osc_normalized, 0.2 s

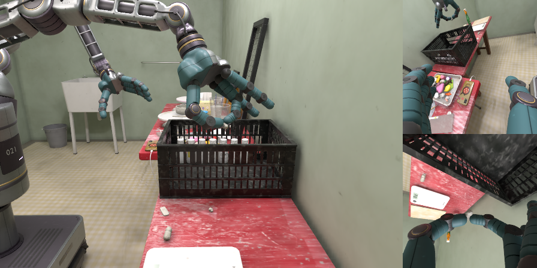R 1055 -360 987, 38 -37 -85, 81 57 12, 5, tips 0 -22 208, 37 156 213, 0 11 210, -37 156 213. L 617 217 943, 52 -72 -47, -85 -36 -38, 202, tips 0 120 232, 37 -117 234, 0 -117 234, -37 -117 234. Camera 971 -1104 1192, 2 95 -30, 100 -2 0

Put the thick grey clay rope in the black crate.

[0.077, 0.284, -0.041, -0.017, -0.025, 0.039, 0.99, 0.000, 0.000, 0.000, 0.000, 0.000, 0.000, 0.000, 0.000, 0.000, 0.000, 0.000, 0.000, 0.000, 0.000, 0.000, 0.000, 0.000, 0.000, -1.00, 0.000, 0.000, 0.000, 0.000, 0.000, 0.000, 0.000, 0.000, 0.000, 0.000, 0.000, 0.000]
